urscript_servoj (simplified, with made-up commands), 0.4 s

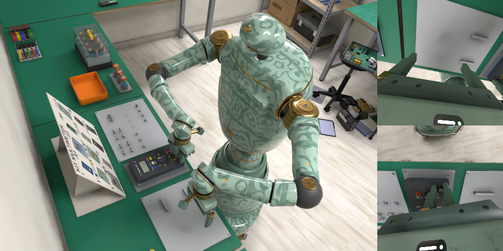R joints 84 11 -91 99 109 -107 -69, 416 14 862, 0 0 -100, -20 98 0, 16. L joints 100 53 -97 102 121 -101 78, 497 278 927, 0 0 -100, -4 -100 0, 110. Torso joints 289. Base. Camera 880 688 1953, -40 -55 -73, -85 52 8
right: servoj([1.4722, 0.1915, -1.5933, 1.7286, 1.9002, -1.8726, -1.2025])
right: rq_move(217)
left: servoj([1.7507, 0.9335, -1.6949, 1.7878, 2.1038, -1.7602, 1.3572])
left: rq_move(0)
set_torso([0.289])
set_base([0.000, 0.000, 0.0000])

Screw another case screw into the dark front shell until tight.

right: servoj([1.5261, 0.1771, -1.6507, 1.7163, 1.9136, -1.7993, -0.7249])
right: rq_move(255)
